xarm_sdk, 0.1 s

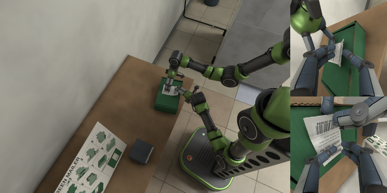R 540 -5 897, -19 67 -72, -20 69 70, 10, tips 0 -12 144, 12 15 146, -12 14 146. L 469 -34 912, 83 -30 -47, -54 -28 -79, 16, tips 0 17 146, 12 -16 146, -12 -16 147. Base. Camera 254 632 2043, 29 -38 -88, -81 -58 -1
right.set_servo_cartesian([539.8, -5.5, 897.5, 135.7, 0.4, -164.1])
right.set_gripper_position(64)
right.move_thumb(0.0, -12.3, 144.4)
right.move_index(11.5, 14.6, 146.4)
right.move_middle(-11.5, 14.0, 146.4)
left.set_servo_cartesian([469.1, -33.7, 912.1, -120.5, -23.3, -96.4])
left.set_gripper_position(109)
left.move_thumb(0.0, 17.4, 145.6)
left.move_index(11.5, -16.0, 146.3)
left.move_middle(-11.5, -15.8, 146.5)
base.move(0.0, 0.0, 0.0)

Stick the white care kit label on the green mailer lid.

right.set_servo_cartesian([539.0, -5.3, 886.9, 135.8, -0.1, -164.2])
right.set_gripper_position(255)
right.move_thumb(0.0, -40.0, 149.5)
right.move_index(11.5, 15.0, 146.4)
right.move_middle(-11.5, 14.4, 146.5)
left.set_servo_cartesian([463.7, -36.2, 912.8, -120.7, -23.3, -96.3])
left.set_gripper_position(111)
left.move_thumb(0.0, 17.3, 145.6)
left.move_index(11.5, -16.1, 146.3)
left.move_middle(-11.5, -15.3, 146.4)
